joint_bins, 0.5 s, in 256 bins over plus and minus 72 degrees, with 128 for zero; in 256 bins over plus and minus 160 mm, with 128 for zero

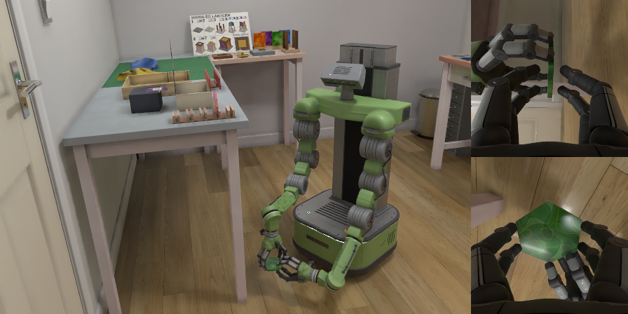R joints -20 -6 54 46 142 115 -9, 495 -50 164, 0 0 -100, -99 16 0, 92, tips 18 -55 147, 18 54 146, -18 53 147, -18 -54 146. L joints 5 1 22 28 128 -94 -102, 483 -8 155, 34 -94 0, 0 0 -100, 28, tips 18 22 147, 18 -22 147, -18 -22 147, -18 21 147. Torso joints 98. Base. Camera 1621 1094 1357, -59 -72 -38, -76 65 -6

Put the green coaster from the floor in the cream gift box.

128 128 128 128 128 128 128 157 128 128 128 128 128 128 128 128 128 128 128 128 128 128 128 128 128 128 128 17 128 121 128 128 135 128 128 136 128 128 120 128 128 128 128 128
